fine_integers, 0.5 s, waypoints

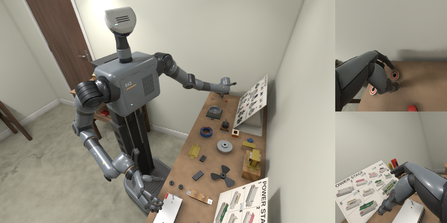R 463 -240 211, 77 50 -39, 61 -76 22, 96, tips 17 -13 122, 29 106 123, 6 107 125, -18 107 121. L 186 812 22, 6 7 -100, 83 -55 1, 27, tips 17 -16 123, 26 -76 125, 6 -44 75, -13 -41 67. Base. Camera 746 -434 897, -56 55 -62, 74 67 -7
46314,-23959,21050,-22735,-9882,-16147,9600,1684,-1271,12193,2906,10599,12349,560,10702,12460,-1797,10682,12107,18634,81207,2155,-27332,-14664,-1366,2696,1671,-1645,12321,2620,-7612,12451,560,-4371,7506,-1313,-4065,6698,0,0,0

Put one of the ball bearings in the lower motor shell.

46294,-24013,21048,-22731,-9875,-16153,9600,1682,-1267,12195,2905,10593,12351,560,10697,12462,-1797,10676,12109,18549,81165,1200,-27313,-14643,-1407,2755,1659,-1634,12319,2620,-7619,12450,560,-4393,7558,-1306,-4083,6710,-2,0,3
